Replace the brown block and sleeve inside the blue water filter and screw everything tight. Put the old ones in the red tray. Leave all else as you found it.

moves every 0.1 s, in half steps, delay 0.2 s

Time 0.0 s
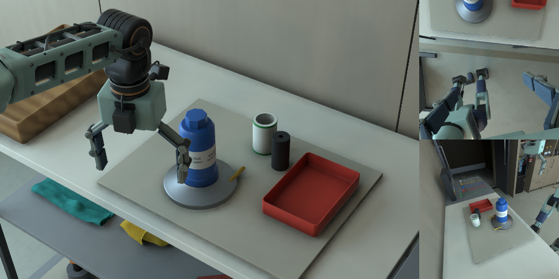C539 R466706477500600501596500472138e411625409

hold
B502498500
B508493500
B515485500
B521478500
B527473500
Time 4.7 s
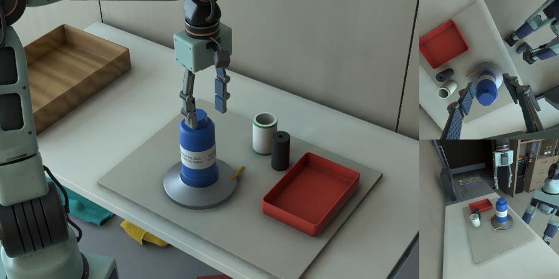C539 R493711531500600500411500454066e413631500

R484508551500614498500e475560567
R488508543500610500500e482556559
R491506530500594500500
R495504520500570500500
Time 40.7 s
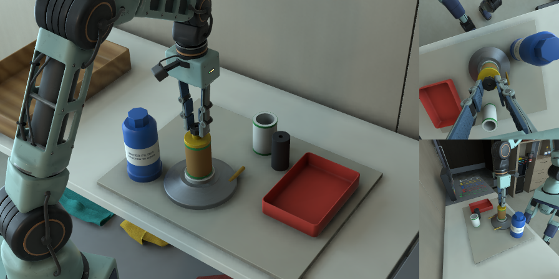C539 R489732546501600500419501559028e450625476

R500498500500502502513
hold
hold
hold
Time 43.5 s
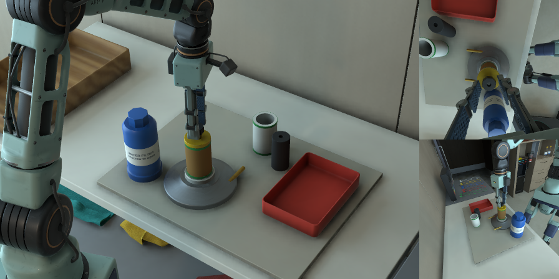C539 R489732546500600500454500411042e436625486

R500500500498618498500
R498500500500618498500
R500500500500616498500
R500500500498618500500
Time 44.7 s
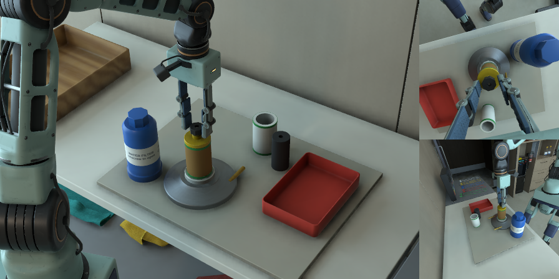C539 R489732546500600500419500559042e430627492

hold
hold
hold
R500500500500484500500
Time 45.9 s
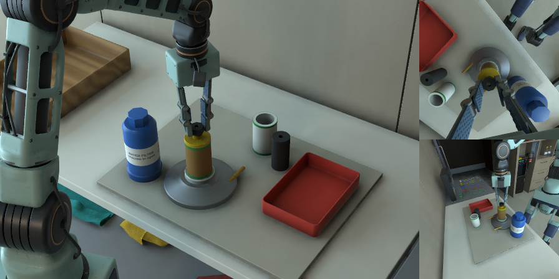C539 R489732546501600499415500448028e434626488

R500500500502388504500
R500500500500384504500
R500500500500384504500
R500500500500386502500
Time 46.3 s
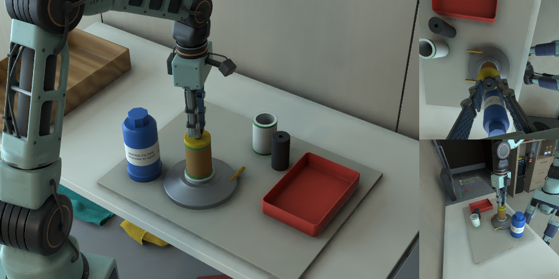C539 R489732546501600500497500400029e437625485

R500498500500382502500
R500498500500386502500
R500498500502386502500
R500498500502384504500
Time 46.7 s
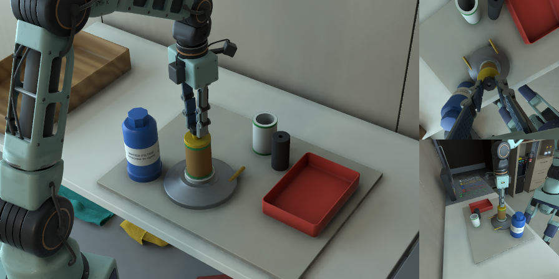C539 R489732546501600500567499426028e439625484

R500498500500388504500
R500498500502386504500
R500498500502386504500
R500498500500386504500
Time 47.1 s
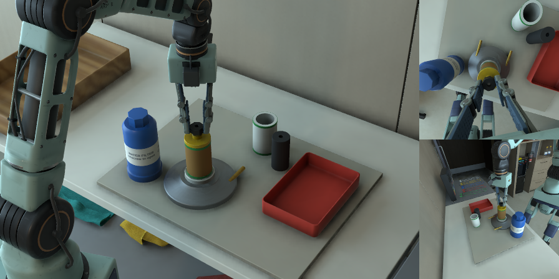C539 R489732546501600499600499505029e442625482

R500498500500384504500
R500496500500386504500
R500496500500386504500
R500494500500386504500
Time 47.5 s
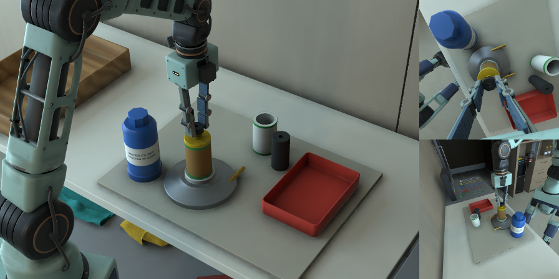C539 R489732546501600500560499580029e444625480

R500494500500386502500
R500494500500384502500
R500494500500386502500
R500492500502400502500
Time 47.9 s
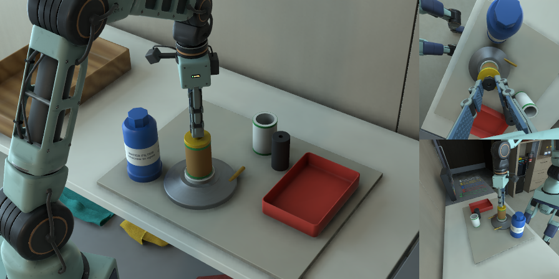C539 R489732546500600500466500594029e447625478

R500494500502442502500
R498502498500482502500
hold
hold
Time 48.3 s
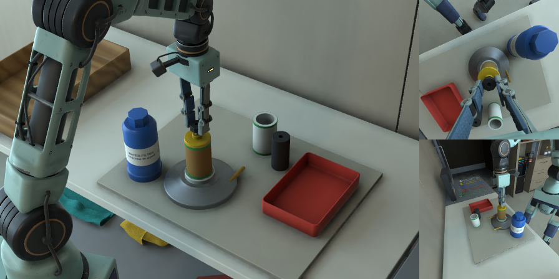C539 R489731546500600500427500569028e449625477

R500500500
hold
R500490500
R500478500
R500472500
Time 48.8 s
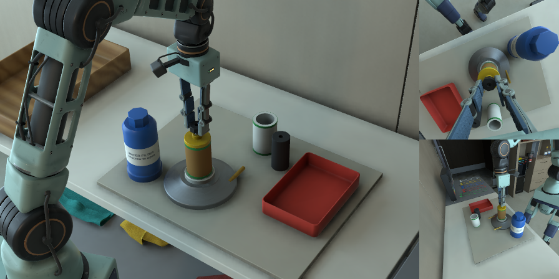C539 R489731546500600500427500569028e449625476

R500470500
R500478500
hold
hold
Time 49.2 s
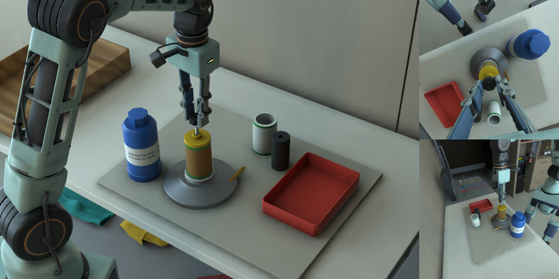C539 R489725546500600500427500569028e447624475

R505490520500518500500
R510476544500542498500
R515474575498570498500
R518482597498594500500
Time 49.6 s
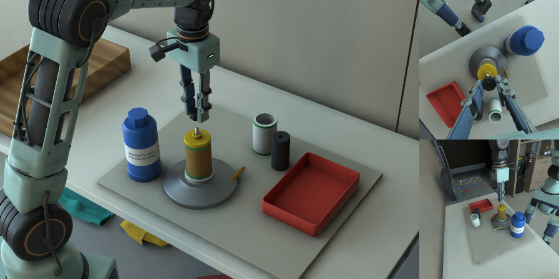C539 R490722550500600500439500579028e448625478

R520510605498606500500
R520544595500606498500
R515578579500608498500
R510600560502608498500
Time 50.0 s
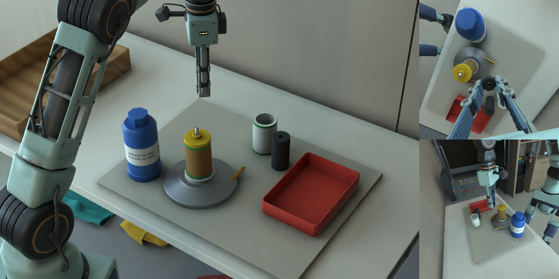C539 R494724572499600499511501599028e455636496

R508614540502610498500
R505620526500610498500
R505620516500608498500
R502616508500604498500
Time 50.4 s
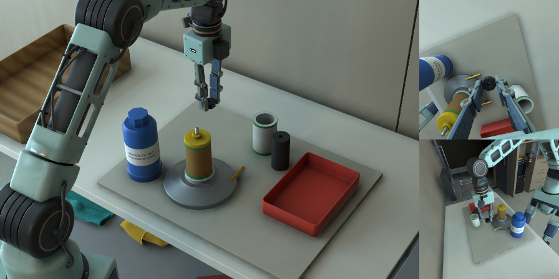C539 R495744581499600499574501567028e456645507

R500592502500580498500
R500566500500552498500
R500538500500528500500
R500518500
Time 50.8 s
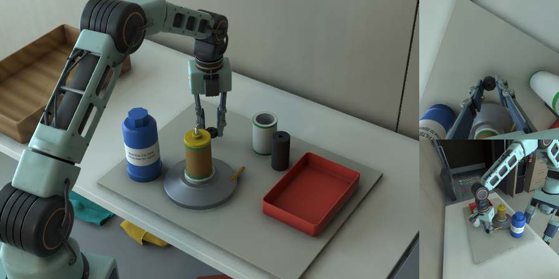C539 R496767583500600499600500506028e456655517

hold
R500504498
hold
hold
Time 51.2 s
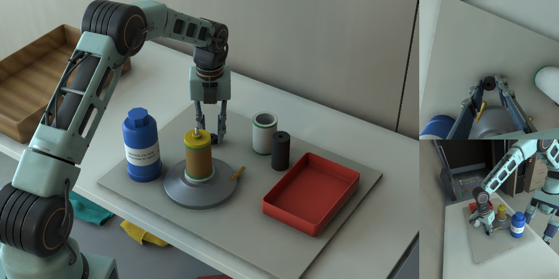C539 R496770583500600500600500498028e456657519

R500500500500500500500
hold
hold
hold
R500500500500500500515
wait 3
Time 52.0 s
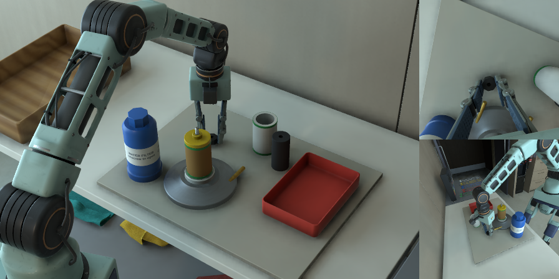C539 R496770583500600500600500498035e456657519

R500494500
R500478500
R500454498
R500426498500504500500
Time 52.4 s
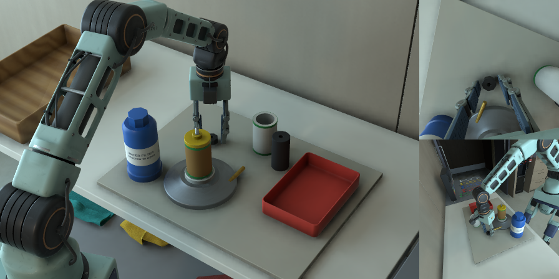C539 R496770583500600500600500498044e456657519

R500406492498510500500
R495400478498518500500
R493400464500522500500
R490406448500522500500
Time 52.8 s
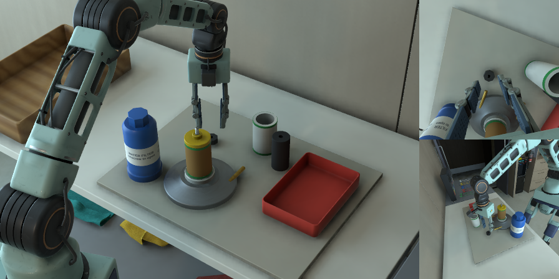C539 R496752582500600500600500493044e452647512

R488412436498524500500
R487422428498524500500
R485434421498522500500
R483446413498522500500
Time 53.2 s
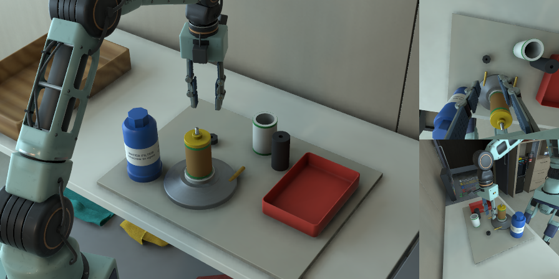C539 R493732570500600501597500475044e445634499

R483464415498524500500
R487490426498524502500
R492518448498524502500
R495548472498522500500
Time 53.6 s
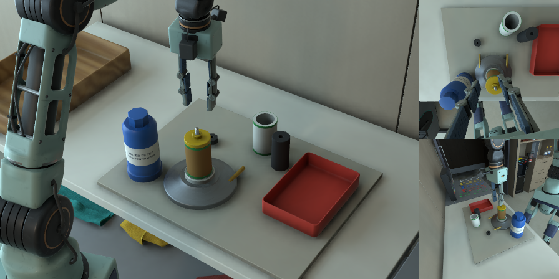C539 R490722553501600501592500460044e439626486

R498562490498520500500
R500556498498516500500
R500540500498510500500
hold
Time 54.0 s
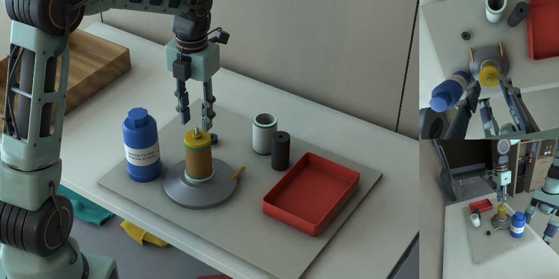C539 R489730546500600501584500445044e438625484

R500504500
hold
hold
R500500500500500500460
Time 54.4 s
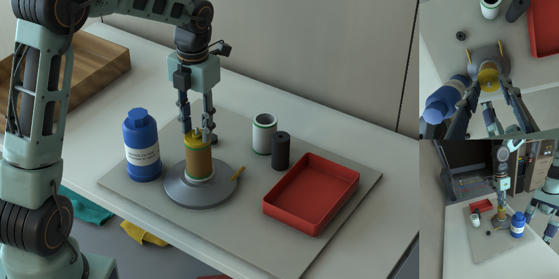C539 R489736546500600500581500441044e439626486

R500498500500500500460
R500498500500500500460
R500500500500500500462
hold
hold
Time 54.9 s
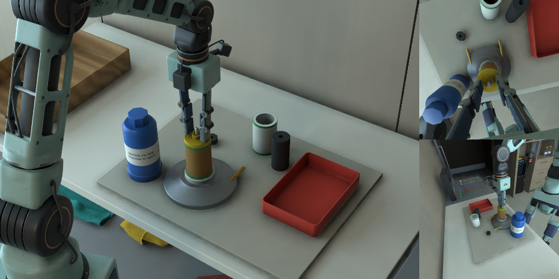C539 R489735546500600500581500441026e439626486

hold
hold
R500492500
R500470500
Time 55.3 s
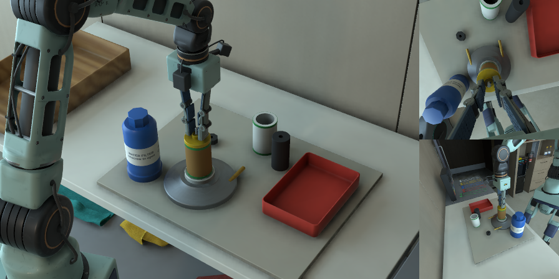C539 R489735546500600500581500441021e439626486

R500448500
R500440500
R500450500
R500476500
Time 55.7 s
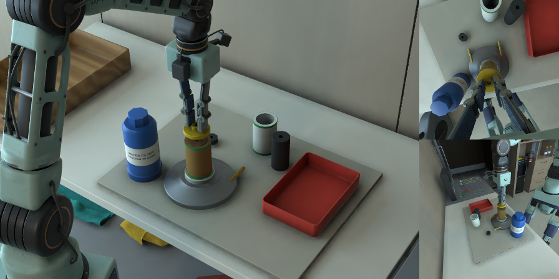C539 R489726546500600500581500441021e437624483

hold
hold
hold
R509492482500496500500
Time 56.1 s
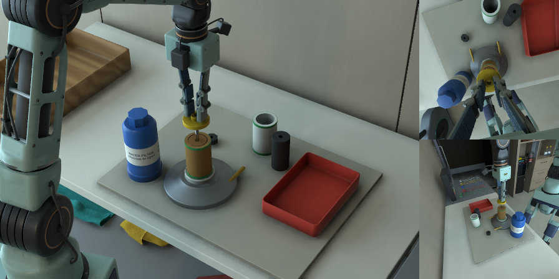C539 R489723546500600500581500441021e437624482

R518490459502490500500
R531506429502482500500
R540528408500474500500
R539556410500472502500
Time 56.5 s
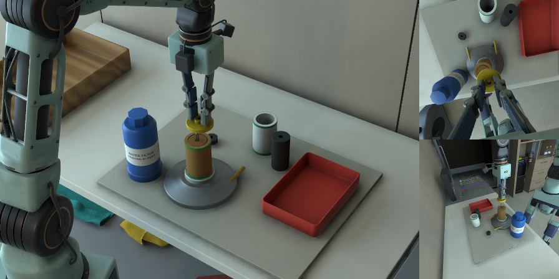C539 R493723537500600500586500448021e436622477

R535582421498472500500
R526602441498472498500
R518610459500472498500
R509614476500472500500
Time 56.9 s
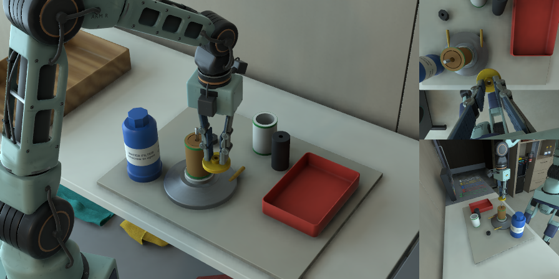C539 R500740520500600500595500468021e441623476

R504616488500472500500
R502596496500478500500
R500564500502486498500
R498536498
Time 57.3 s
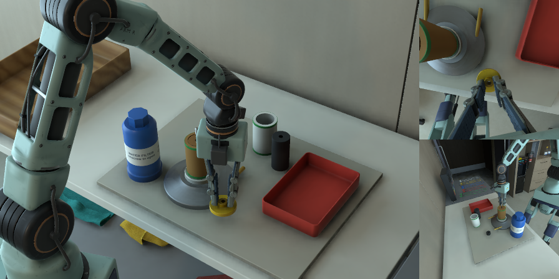C539 R502763516499600499599501487021e452629485

R500518500
hold
R500502500
hold
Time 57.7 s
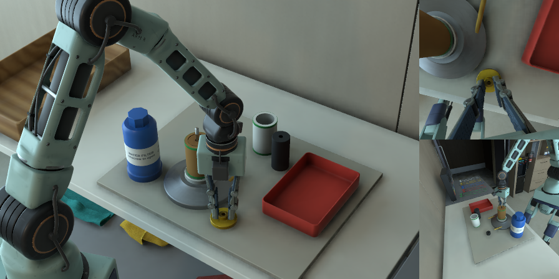C539 R502768516500600500599500490021e454631487

hold
R500500500
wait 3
R500500500500500500540
R500500500500500500540
R500500500500500500540
R500500500500500500540
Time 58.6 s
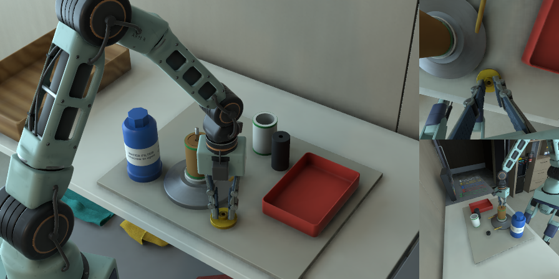C539 R502769516500600500599500490028e454631487

R500500500500500500538
hold
hold
hold
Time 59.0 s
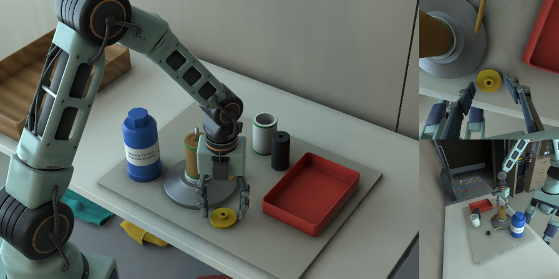C539 R502769516500600500599500490078e454631487

R500492500
R500474500
R500446500
R500414502500504500500
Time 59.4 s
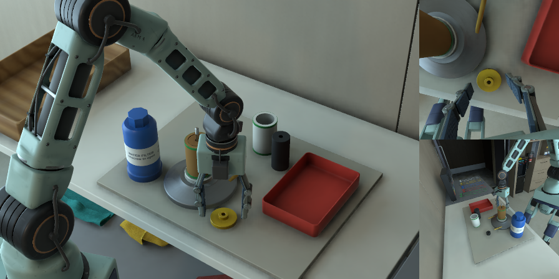C539 R502766516500600500599500490077e453630485

R498394506498508502500
R494388512498514502500
R491388524498520500500
R484392541500520500500
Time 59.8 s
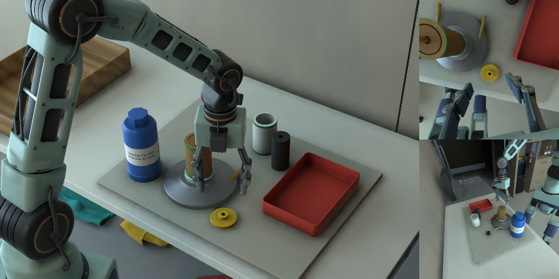C539 R501744517500600500599500483077e443623476

R476404559500520500500
R467424579498520500500
R461452590498520502500
R459488590500520502500
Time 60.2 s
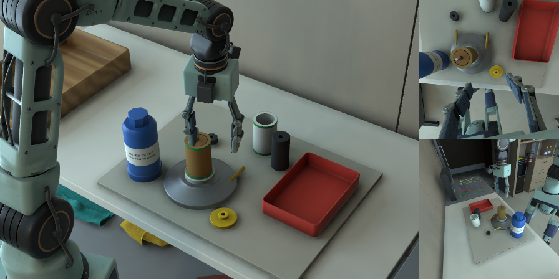C539 R497725527501600500595500470077e437621472

R467520573500520500500
R480544547500520500500
R491566520500520500500
R498590504502520500500
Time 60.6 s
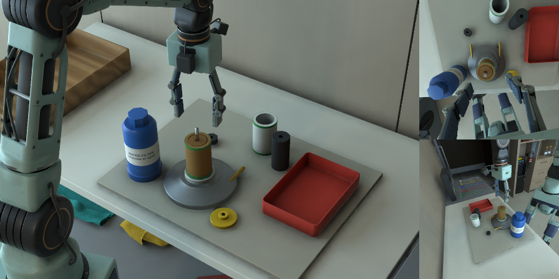C539 R489726545500600499589499454077e438624482

R500594500502518500500
R500576498502514500500
R500548500502508500500
R500520500
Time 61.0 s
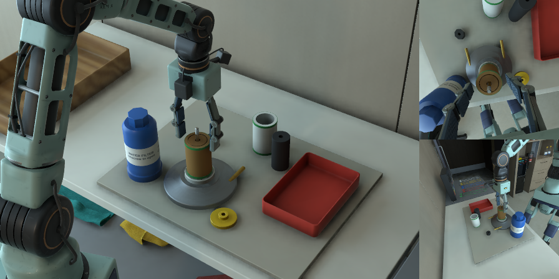C539 R489744546500600500582500442077e441628489

R498504500500500500500
hold
R500500500
R502500500500500500476
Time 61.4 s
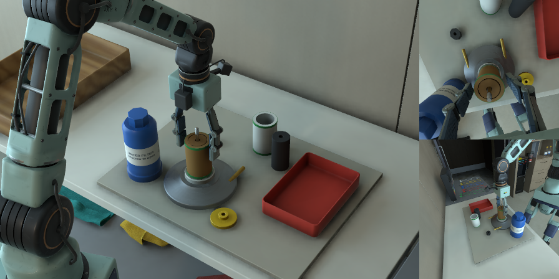C539 R489747546500600500581500441077e442628490

hold
hold
hold
hold
hold
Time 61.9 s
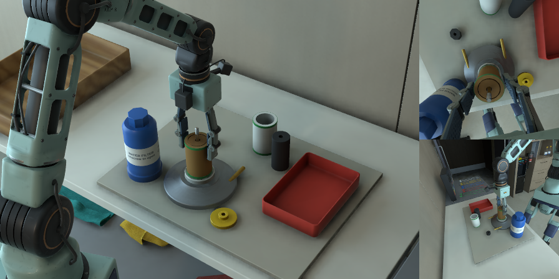C539 R489747546500600500581500441059e442628490

R500492500
R500470500
R500442500
R500418500
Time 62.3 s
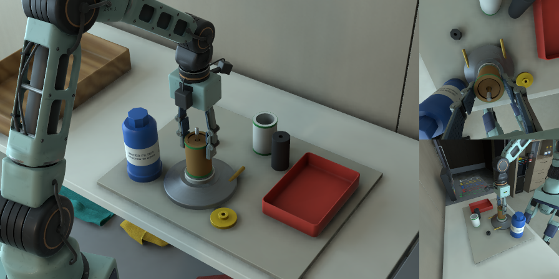C539 R489746546500600500581500441058e442628490

R500402500
R500396500
R500404500
R500426500
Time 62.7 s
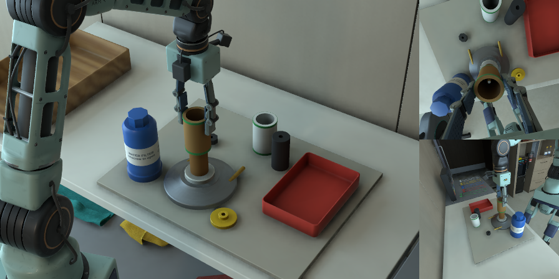C539 R489724546500600500581500441058e437624482

R500450500
R500478500
hold
hold
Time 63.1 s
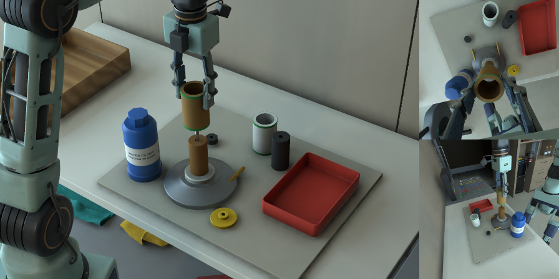C539 R489712546500600500581500441058e436623479

R500500502
R506498500
R518492499
R542494496
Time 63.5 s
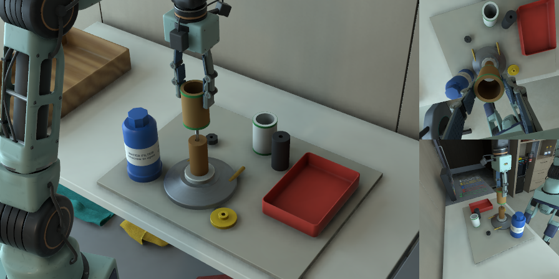C539 R489712546500600500581500441058e436623479

R572506493
R598522490
R606534490
R606540490
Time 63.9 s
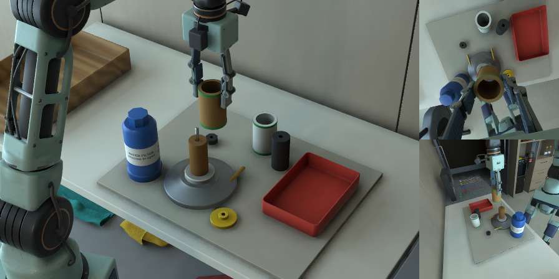C539 R504713544499600500581500441058e443626485

R608542490
R606546490502500498500
R604550490
R604552490
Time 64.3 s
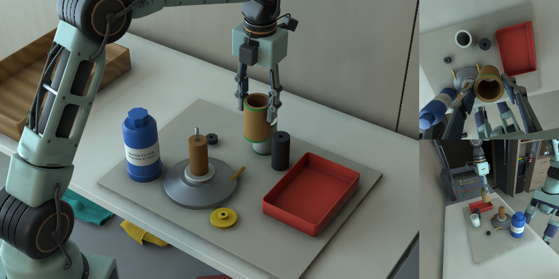C539 R527722542499600499581500441058e458635493

R600556490
R592560490
R582564493
R564566496
